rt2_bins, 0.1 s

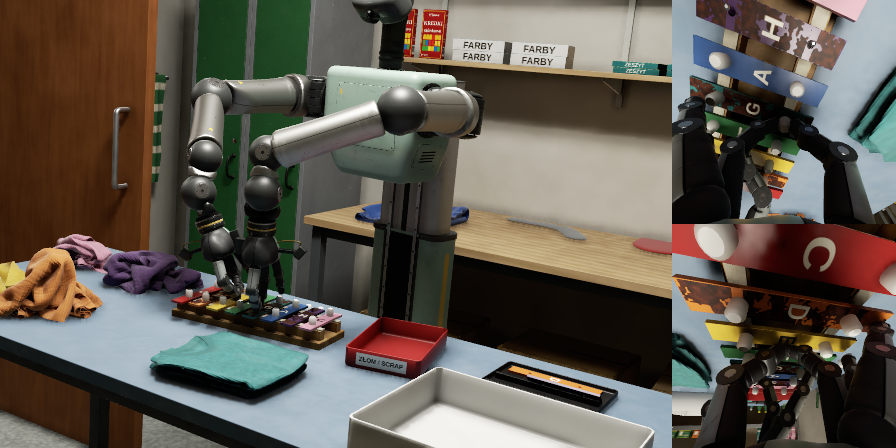R 568 45 860, -20 38 -91, -87 -49 -1, 0, tips 0 -6 141, 23 94 136, 0 4 144, -23 78 145. L 584 134 868, -4 -2 -100, 87 49 -5, 7, tips 0 14 144, 23 -90 139, 0 -11 146, -23 -91 139. Base. Camera 1764 1395 1380, -73 -66 -19, -68 73 8

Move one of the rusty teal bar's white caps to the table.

0 128 128 128 128 128 128 255 128 128 128 128 128 128 128 128 128 128 128 128 128 128 129 128 128 128 255 128 128 128 128 130 129 128 128 128 128 130 129 128 128 128
